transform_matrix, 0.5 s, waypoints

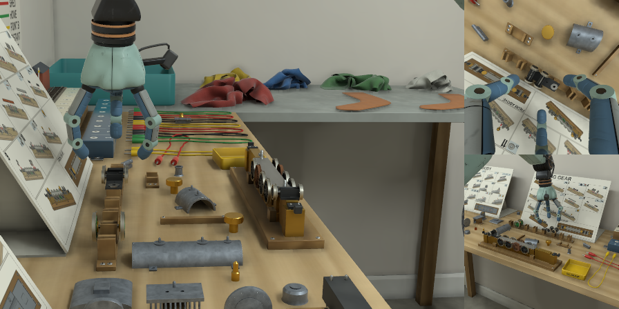R 612 136 93, 6 -16 -98, -22 96 -17, 81, tips 0 -49 147, 41 24 147, -42 24 147. Base. Camera 340 1053 304, 10 -97 -23, -99 -11 3
matrix: -0.973 -0.223 0.056 0.612 -0.230 0.959 -0.164 0.136 -0.017 -0.172 -0.985 0.093; gripper: 0.081; thumb: 0.000 -0.049 0.147; index: 0.041 0.024 0.147; middle: -0.042 0.024 0.147
base: 0.000 0.000 0.000

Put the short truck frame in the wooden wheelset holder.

matrix: -0.933 0.358 0.030 0.564 0.354 0.932 -0.082 0.151 -0.057 -0.066 -0.996 0.120; gripper: 0.042; thumb: 0.000 -0.027 0.147; index: 0.023 0.013 0.147; middle: -0.024 0.014 0.147
